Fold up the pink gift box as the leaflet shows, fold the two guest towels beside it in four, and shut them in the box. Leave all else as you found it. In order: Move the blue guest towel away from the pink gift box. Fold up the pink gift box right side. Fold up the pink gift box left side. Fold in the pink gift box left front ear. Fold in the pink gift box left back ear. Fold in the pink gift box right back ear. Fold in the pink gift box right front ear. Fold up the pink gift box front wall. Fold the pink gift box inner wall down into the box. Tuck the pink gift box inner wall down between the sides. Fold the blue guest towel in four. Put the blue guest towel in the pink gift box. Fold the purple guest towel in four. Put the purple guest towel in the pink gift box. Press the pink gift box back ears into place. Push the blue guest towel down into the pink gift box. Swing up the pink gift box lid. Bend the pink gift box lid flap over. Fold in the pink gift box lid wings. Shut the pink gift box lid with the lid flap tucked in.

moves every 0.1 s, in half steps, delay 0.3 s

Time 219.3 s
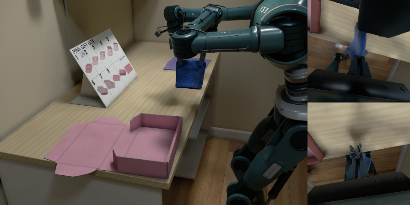C526 R527610578517598496524500597008e568569634 L548609573483598504524500597009e524567503

hold
R503510514502500501500e505492510 L503510514503500499500e503490511
R507522527504500500500e511484521 L509522528505500499500e502484513
R508528537505498499500e514490523 L509528536505500499500e505494519
R509528536505498499500 L509528536505500499500
R507526535508500498500 L509526536507500497500
R507526535508500498500 L509526536507500497500
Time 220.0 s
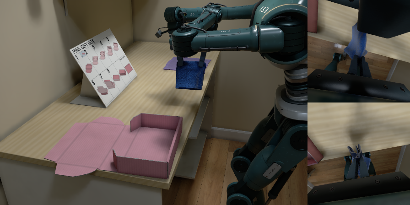C526 R528613582517598498524498597008e570567637 L549612577483598507524498597009e525565506

R507528535507500500500 L507526535507500500500
R509528536505500499500 L510528534507500500500
R509526536505500499500 L510528534508500498500
R507526535508500498500 L509526536507500497497e513528517
R507526535508500498500 L507526535507500497500
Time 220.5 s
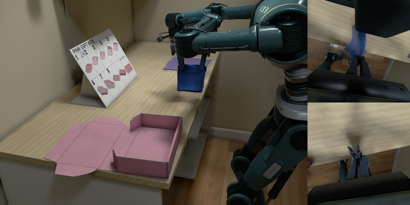C526 R530620591519598504524492597008e573569642 L551619586485598512524492597009e528570512

R508526533 L508524533505500499500
R505516522504500500500 L506516520504500500500
hold
hold
hold
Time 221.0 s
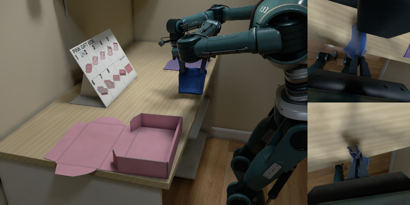C526 R533627600520598508524487596008e577571645 L553626595486598517524487596008e531575516

hold
hold
hold
hold
hold
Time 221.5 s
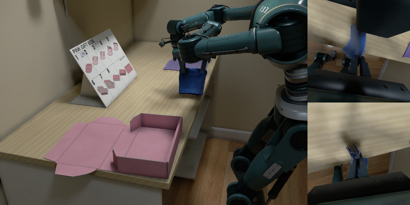C526 R533627600520598509524486596008e577571645 L553626595486597517524486596008e531575516

hold
B501502500
B502506500
B503511500
R498500499 B504515500
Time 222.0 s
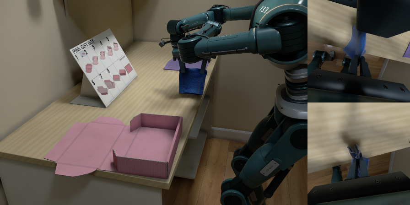C526 R533627600520598509524486596008e576571645 L553626595486597517524486596008e531575516

B505520500
L500500500501500498500 B506524500
B507528499
B508530499
B509533500
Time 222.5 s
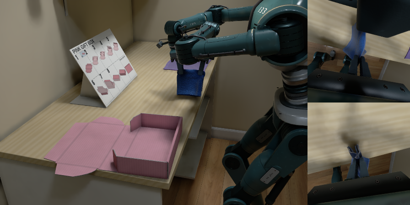C526 R529627594520598509524486596008e572571637 L549626589486597517524486596008e526575508

B509535500
B509538500
B510539499
B510539499
B510539500
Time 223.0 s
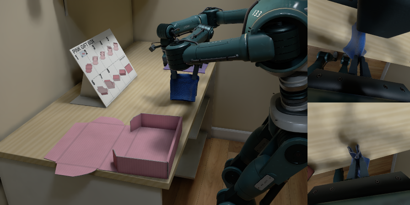C526 R519627579520598509524486596008e562571622 L540626574487598518524486596008e516576493

B510539500
B510538500
B510536499
B509534500
B508531500
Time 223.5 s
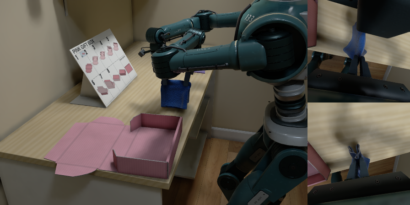C526 R508627561520598509524486596008e551571604 L529626556487597518524486596008e505576475

B507528500
B506524499
B505521499
B504517500
B504512500
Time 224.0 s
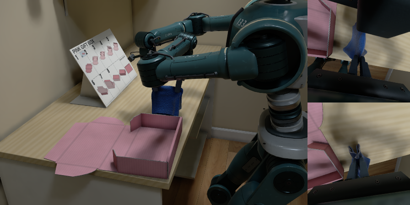C526 R499627546520598509524486596008e543571590 L520626541487597518524486596008e496576461

B502507500
hold
hold
hold
hold
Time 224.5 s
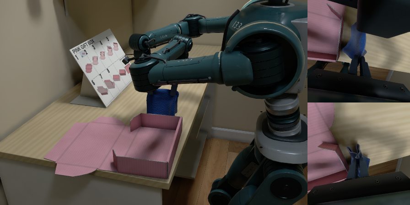C526 R496627540520598509525486596008e540571585 L516626535487598518524486596008e493576456

hold
hold
hold
L500500500
hold
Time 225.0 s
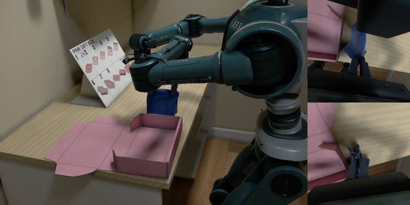C526 R496627540520598509525486596008e540571585 L516626535487598518524486596008e493576456

hold
hold
hold
hold
hold
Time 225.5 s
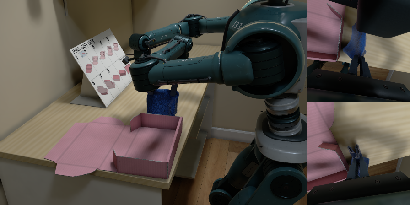C526 R496627540520598509525486596008e540571585 L516626535487598518525486596008e493576456

hold
hold
hold
hold
hold
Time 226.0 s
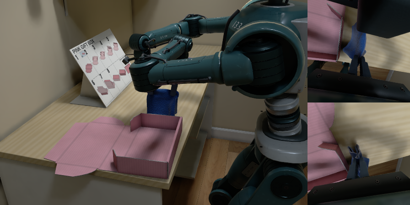C526 R496627540520598509525486596008e540571585 L516626535487598518525486596008e493576456

hold
hold
hold
hold
hold
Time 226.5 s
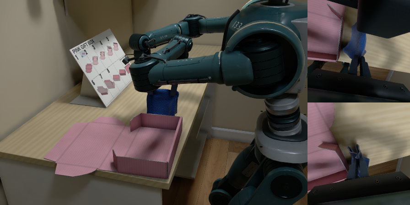C526 R496627540520598509525486596008e540571585 L516626535487598518524486596008e493576456

hold
hold
hold
hold
hold
hold
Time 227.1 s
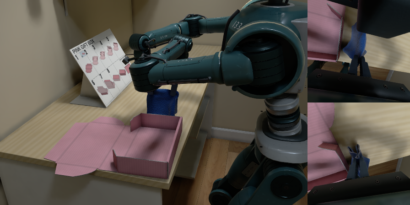C526 R496627540520598509525486596008e540571585 L516626535487598518525486596008e493576456

hold
R498506485508500498500 L498506485508500498500
R494512468514500497500 L495512469514500497500
R492514458516500496500e457492451 L492516458517500494500
R494514459519500495500e458482449 L494514459517500494500
R493514461519498495500e459478445 L496516460516500496500
R493514461516498496500e461476444 L495514462516498496500
R490514462513500498500 L493514461514498497500
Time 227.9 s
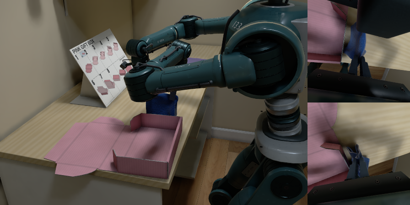C526 R495630533523595520524475594008e533570576 L515629528490595528524475594008e490580444

R490512462510500499500 L491512460509500496500
R490512462508500498500 L493512461507502497500
R490512462508500498500 L492512463508500498500
R490512462508500498500e482498449 L490512462508500498500
R490512462508500498500e483490448 L490512462507500497500
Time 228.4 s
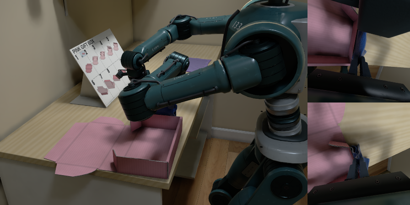C526 R492633523525592530523464591008e525568563 L513632518492592538523464590008e489584427

R489510463e485492451 L491512464504500498500
R490512466e490500462 L493512465
R491512469 L494512468
R491510469 L492512467
R492510467 L492510467e506492464
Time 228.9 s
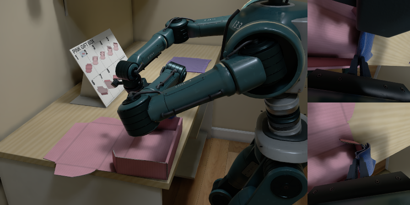C526 R490637513527590535522459589008e521567550 L510636508493590543522459589008e490586413

R494512468 L494512468e504490465
R493514473499500502500 L493514473e507496474
R493516477496500502500 L495516478497500501500
R495518478496500502500 L495518478495500501500
R495520478496500502500 L495520478495500501500
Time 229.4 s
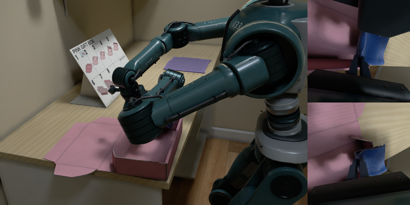C526 R488640505527590534522460589008e519570541 L508639500493590543522460589008e491585404

R495518478496500502500 L495520478496500500500
R494518480495500501500 L496520479496500500500
R494518483495500501500 L497518482495500501500
R495518485495500501500 L496518484495500501500
R497516486495500501500 L497518486495500501500
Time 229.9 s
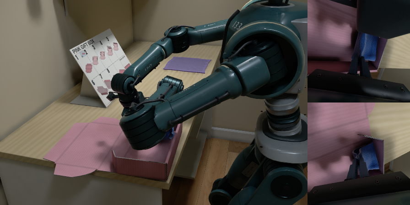C526 R487645499525592530523464590008e520573537 L507644494492592539523464590008e493585400

R497518486495500501500 L497518486495500501500
R497518486493500503500 L497516486493500503500
R495518485493500503500e505518496 L497516486492500502500
R497514486493500500500e505518496 L498514487
R498512487493500500500 L498514487496500500500
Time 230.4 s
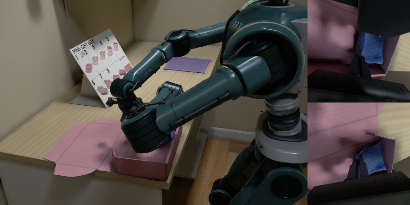C526 R486649496524594526523469592008e520576534 L506648491491594534523469592008e494586399

R496510488493500503500 L498514487495500501500
R496512488 L497512489495500501500
R497508493497500501500
L499504495
hold
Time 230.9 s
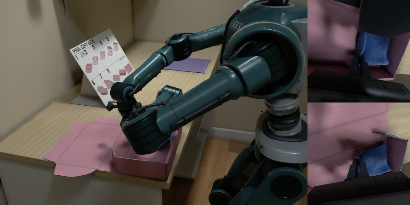C526 R485653493523595521524473593008e521579533 L505652488490595530524473593008e494587399

hold
R499500497500500500510 L499502497497500501506
R499498495500500500520 L500500496497500501520
R499498495 L499498497
R499496495499500502505 L498496496
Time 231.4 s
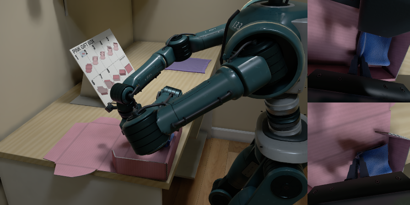C526 R485653492523595521524474593015e521579533 L505652487489595529524474594014e494587398

R496492491497500501500 L496492491
R497488486 L495486485497500501500
R497484482497500501500 L494484483
R497484482497500501500 L496484484497500501500
R495484481497500501500 L497484482497500501500
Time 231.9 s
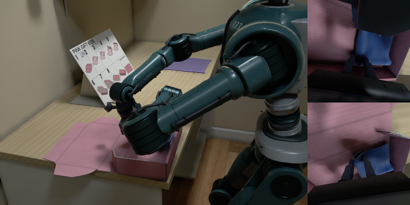C526 R484651490523595520524475594028e521578531 L505651485489595528523475594028e494585397

R494484483497500501500 L496482484497500501500
R496476488495500501500 L496476488495500501500e493478500
R499468495492500502500 L497470493492500502500
R499464497492500502500 L499466497492500502500
R499466497492500502500 L499464497492500502500
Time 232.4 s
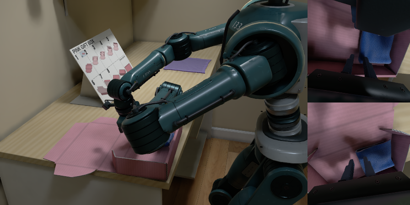C526 R483647485522596517524478595028e520576529 L503646480488596525524478595028e494582394

R499464495492500502500 L499464495492500502500
R499468497493500500500 L499466497492500502500
R501478498 L501480498
hold
R500500500500500500500 L498500499
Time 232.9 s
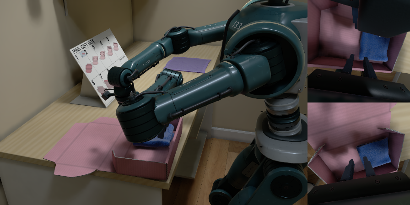C526 R483637484520597510524486596028e519572535 L503636479486597518524486596028e491577397

hold
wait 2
R499498529495490504505 L498498499500500500505
R495494558489478507509 L499496497500500500508
R495490574485474510500 L499494497
R496490572486474508504 L499492497500500500504
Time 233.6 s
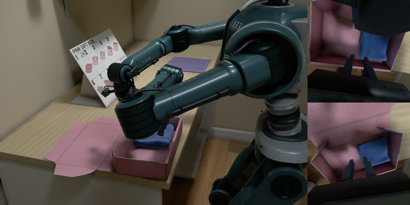C526 R483636485520598509524486596028e519571538 L503635479486598517524486596029e491576397

R496492572486474508500 L499492495
R496492572486474508504 L497494498500498500500
R495492574488474509500 L488496509500488496500
R496492572488474509500 L476498521502476492504
R499496564490470508500 L471500525503468488500
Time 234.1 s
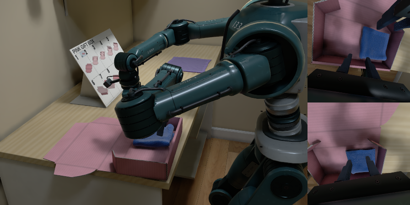C526 R482634503511599500501500600045e525570562 L503634478487598517524486596040e491575396

R502500559494464506500 L470500526503466488500
R502500555496462507500 L470500526503466488500e493500519
R502500555498462508503 L470500526503468490504
R504500556498462508500 L470498526503468490500
R504500556498462508500 L470500526502468489500
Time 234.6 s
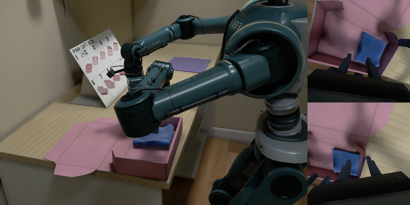C526 R481633521505600493473508596045e533569577 L497633484491598516499483599044e490576401

R502500555497462510500 L470500526502466489500
R503502558497460510503 L470500526502466489500
R503500558498460508500 L472498527502466489500
R502500555496462507500 L474500528501468491503
R502500555496462507500 L474500531500468493500
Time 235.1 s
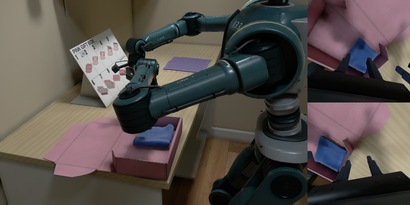C526 R482633535500600491441507581051e541569587 L489633491496598517468483593048e488578407

R504500556498462508500 L476500532500466493500
R504500556498462508500 L476500532500466493500
R502500555498462508504 L475500529501466491500e496498535
R501500557497460510500 L475500529501466491500
R501500552498462508500 L474500531500466493503
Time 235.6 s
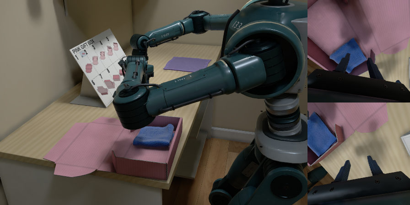C526 R483633550497599487417504555051e550568594 L482633499499599516440486579051e487579415

R503500534497476505500 L476500532498468492500
R502500513499492502500 L476500532499468490500
L474500531501466491500
L475500529500466493500
L475500529500466493500
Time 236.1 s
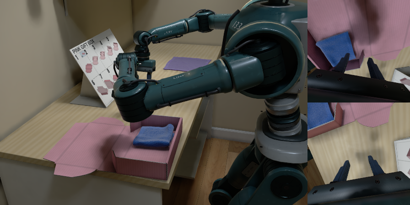C526 R484633562495598483405500530055e555569598 L475633507502599515419493558054e487579425

L477500531500468493500
L486500520500480496500
hold
L498500499
L498500499500500500500
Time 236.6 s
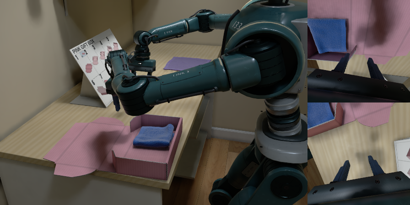C526 R484633561495598484405500530055e555568598 L469633514505598516405500531054e488580433

hold
hold
hold
hold
R498500499
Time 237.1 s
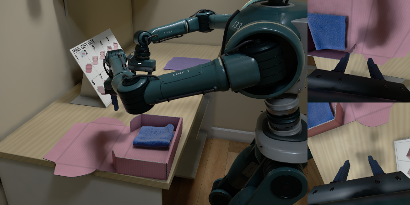C526 R483633561495598483405500530055e555568598 L469633515505598517405500530054e488580433

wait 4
B500498500
B500496500
B499494500
B499492500
B499490500
B499488500
B498486500
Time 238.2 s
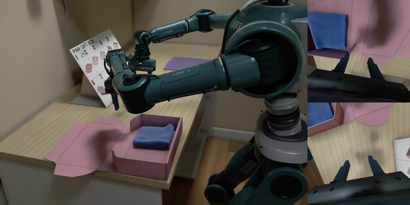C526 R484633563495598484405500530055e556568600 L470633516505598517405500530054e489580435

B498484500
B498482500
B498480500
B498478500
B498477500
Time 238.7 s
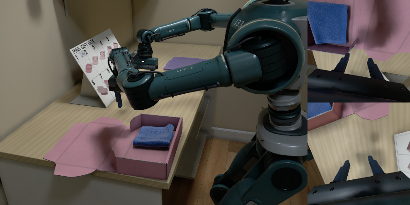C526 R487633569495598484405500530055e559568607 L473633523505598517405500530054e492580442

B498475500
B498473500
B497472500
B497471499
B497469499
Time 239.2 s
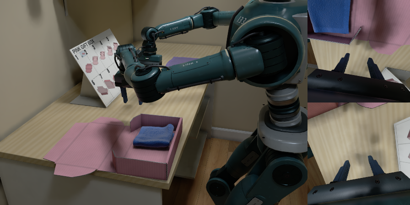C526 R492633581495598484405500530055e564568619 L477633534505598517405500530054e496580454

B497467500
B496466500
B496465500
B496464500
B497463500
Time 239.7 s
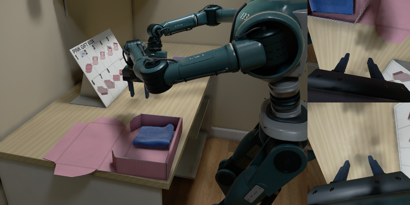C526 R498633596495598483405500530055e570568634 L483633549505598517405500530054e503580469

B497462500
B496461500
B496460500
B496460500
B496459500
